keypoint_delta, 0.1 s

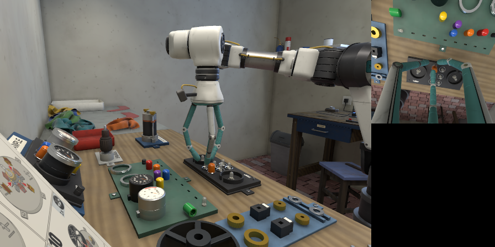R 54 208 567, 0 100 0, -15 0 99, 26, tips 0 -19 200, 17 10 200, -17 10 200. Camera 1126, 0 20 98, 100 -1 0

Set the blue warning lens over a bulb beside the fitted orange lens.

R472497471490500504508500496t500499500i500501500m500500500
